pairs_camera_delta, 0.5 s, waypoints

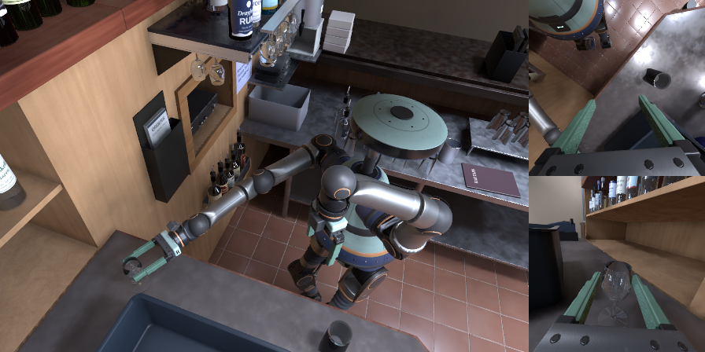R -383 269 1004, -76 50 -41, -65 -56 51, 58. L 136 171 845, -4 70 72, 43 66 -62, 80. Camera 1020, 4 -70 -72

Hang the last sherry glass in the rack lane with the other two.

R: position x=+0 y=+0 z=+0 rotation rx=+0.4 ry=+0.3 rz=-0.1 grip=-9 | L: position x=+0 y=+0 z=+1
